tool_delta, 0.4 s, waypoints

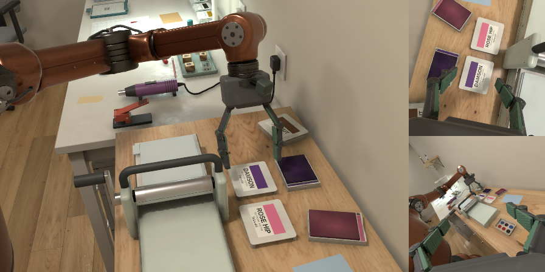R -152 328 188, 36 33 87, 88 19 -44, 138. L 65 560 699, 6 95 -31, -99 1 -16, 100. Camera 627, -4 58 81, 100 7 0

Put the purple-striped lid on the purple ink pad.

R500500500 L485502544499500500500
